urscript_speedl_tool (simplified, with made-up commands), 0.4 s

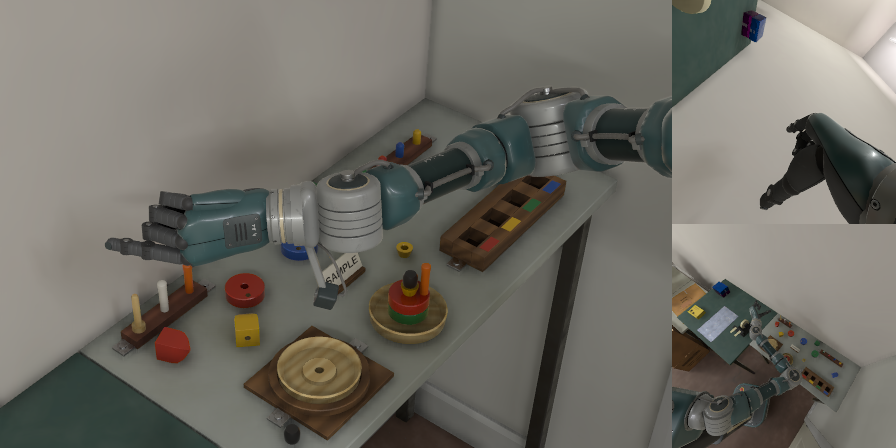R -190 790 965, -80 21 56, -59 -16 -79, 72, tips 15 -12 123, 16 105 124, 6 44 74, -10 40 66, -21 39 60. Base. Camera 1077, 1 63 78, 100 -2 0

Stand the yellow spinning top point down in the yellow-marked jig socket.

speedl(in_tool([0.211, -0.243, 0.053, 0.98, 0.80, 0.40]), a=5)
rq_move(65)
set_thumb([0.000, 0.000, 0.000])
set_index([0.000, 0.000, 0.000])
set_middle([0.000, 0.000, 0.000])
set_ring([0.000, 0.000, 0.000])
set_little([0.000, 0.000, 0.000])
set_base([0.000, 0.000, 0.000])
